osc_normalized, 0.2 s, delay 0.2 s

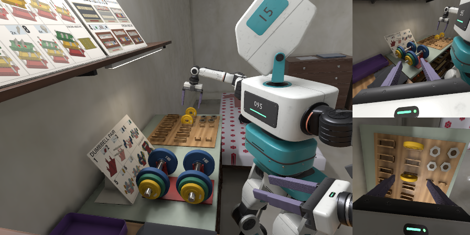R 188 -711 171, 17 -10 -98, -84 50 -19, 112. L 325 285 284, 36 -88 -30, -93 -38 0, 64. Base. Camera 638 640 695, -22 -89 -40, -96 28 -10

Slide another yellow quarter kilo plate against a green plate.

[-0.131, -0.259, -0.033, 0.000, -0.009, -0.011, -0.75, 0.000, 0.000, 0.000, 0.000, 0.000, 0.000, 0.00, 0.000, 0.000, 0.000]
